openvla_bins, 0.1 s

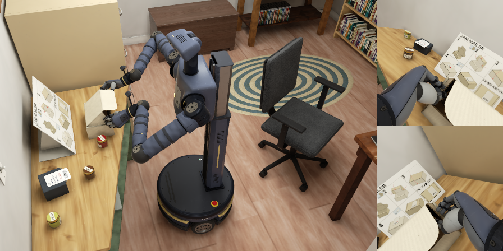R -501 -179 2160, -49 83 -26, -81 -33 48, 18, tips 15 30 124, 21 63 125, 4 63 126, -13 64 121, -28 66 109. L -452 -37 2020, -78 5 62, 45 -65 62, 3, tips 16 -34 126, 21 -53 126, 4 -50 124, -12 -50 121, -28 -49 110. Base. Camera 1513, 1 -72 -69

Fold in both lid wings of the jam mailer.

130 121 130 128 128 128 48 128 128 128 128 128 128 128 128 128 128 128 128 128 128 128 128 128 128 128 128 128 0 128 128 128 128 128 128 128 128 128 128 128 128 128 128 128 128 128 128
